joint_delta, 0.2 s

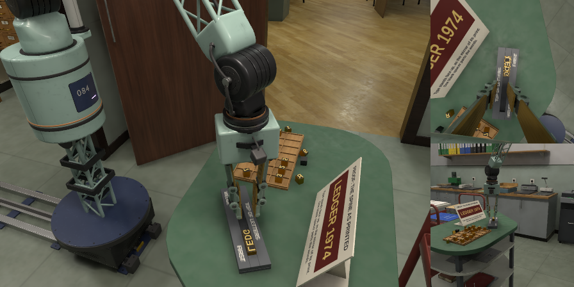R joints 21 60 81 0 38 -139, 886 -330 79, 1 0 -100, -89 -47 -1, 30. Torso joints 249. Camera 1049 -858 647, -33 75 -57, 93 37 -6

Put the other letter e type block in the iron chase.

R467475548497481573500
